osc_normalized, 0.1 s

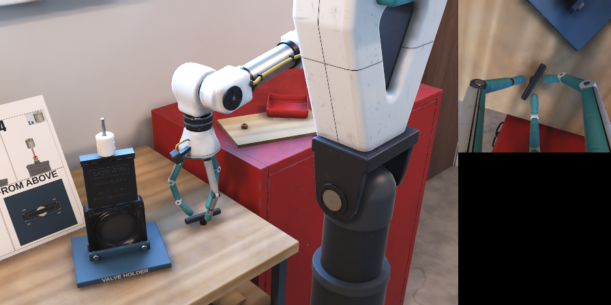R 400 -29 32, -1 0 -100, 97 -24 -1, 38, tips 0 -25 199, 22 12 199, -22 12 199. Camera -363 602 691, 65 -61 -46, -69 -73 -1

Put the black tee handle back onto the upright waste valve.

[0.001, 0.001, -0.002, 0.000, 0.000, 0.000, 0.57, 0.000, 0.000, 0.000, 0.000, 0.000, 0.000, 0.000, 0.000, 0.000]
